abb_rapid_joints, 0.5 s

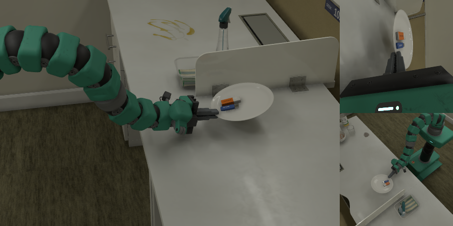R joints -29 19 25 25 -23 -19 72, 805 144 808, 96 18 -20, 20 4 98, 3. Torso joints 223. Camera 412 -1274 1778, 15 82 -55, 98 -18 -1
MoveAbsJ [-29.5,19.3,25.3,24.6,-23.0,-18.7,72.2], vmax, fine, tool0;
g_MoveTo 3.1;
Set_torso [223.0];

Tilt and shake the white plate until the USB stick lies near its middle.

MoveAbsJ [-28.9,19.2,25.4,25.2,-23.2,-19.6,71.2], vmax, fine, tool0;
g_MoveTo 0.0;
